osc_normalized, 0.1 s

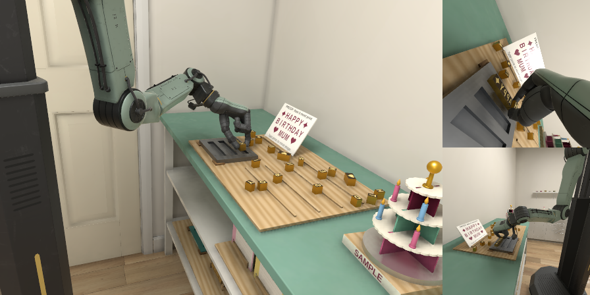R 560 -12 50, -10 -53 -84, 92 -38 13, 6, tips 21 39 148, 21 75 150, 9 54 75, -13 51 67. Base. Camera -246 -674 452, 68 63 -38, 70 -71 6

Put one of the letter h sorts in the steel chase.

[0.003, -0.001, -0.010, 0.010, 0.026, 0.001, 1.00, 0.000, 0.000, 0.000, 0.000, 0.000, 0.000, 0.000, 0.000, 0.000, 0.000, 0.000, 0.000, 0.000, 0.000, 0.000]
